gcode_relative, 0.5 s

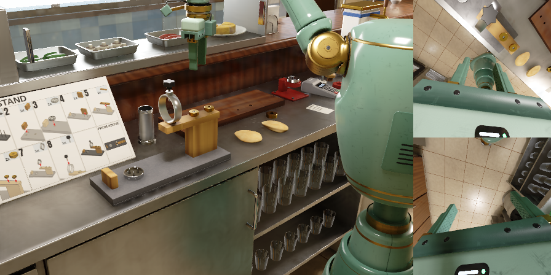R 335 -340 1183, 0 0 -100, 22 98 0, 110. L -58 580 1246, 0 1 -100, 98 -19 0, 48. Base. Camera -1147 356 1557, 89 16 -43, 18 -98 1

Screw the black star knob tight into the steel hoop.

T2 G91 G1 X-0.6 Y-4.1 Z0.9
